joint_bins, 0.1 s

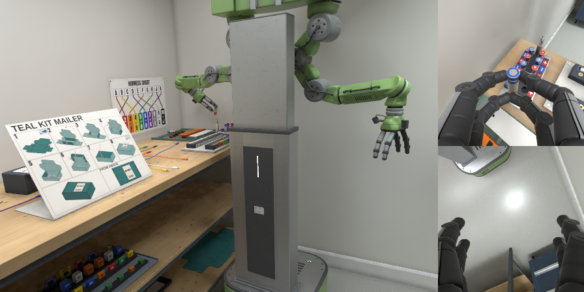R joints 98 -46 69 75 138 121 68, 39 -478 37, 0 0 -100, 89 -46 0, 126, tips 18 -74 147, 18 74 147, -18 74 147, -18 -74 147. L joints 77 6 74 10 108 -153 34, 317 542 174, 51 -55 -66, -77 -63 -8, 11, tips 19 16 146, 18 -11 146, -18 -6 145, -18 4 145. Torso joints 814. Base. Camera -1335 -569 370, 82 54 -22, 54 -84 -5

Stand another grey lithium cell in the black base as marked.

128 128 128 128 128 128 128 255 128 128 128 128 128 128 128 128 128 128 128 128 124 132 114 130 123 133 122 0 128 128 128 128 129 127 128 129 127 128 127 127 128 128 128 128
